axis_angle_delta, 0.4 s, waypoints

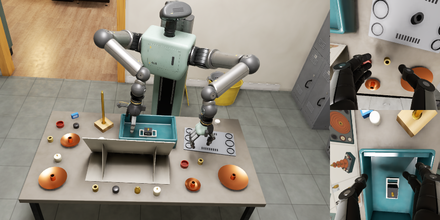R 521 -37 113, 10 -10 -99, -90 -42 -5, 84, tips 0 -51 150, 23 76 145, 0 50 151, -23 76 144. L 522 356 123, 0 0 -100, -37 93 0, 63, tips 0 41 145, 23 -40 147, 0 -39 147, -23 -40 147. Base. Camera 1630 401 1245, -74 -17 -65, -30 95 9

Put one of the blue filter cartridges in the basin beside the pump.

right position: 0.0 0.0 0.0; gripper: 12.6; thumb: 0.0 -2.4 -0.4; index: 0.0 2.7 -1.6; middle: 0.0 2.4 -0.4; ring: 0.0 2.6 -1.5
left position: 0.0 0.0 0.0; rotation: 1.00 -0.01 0.03 0.1; gripper: 6.3; thumb: 0.0 0.1 0.0; index: 0.0 0.0 0.0; middle: 0.0 0.0 0.0; ring: 0.0 0.0 0.0
base: 0.0 0.0 0.0
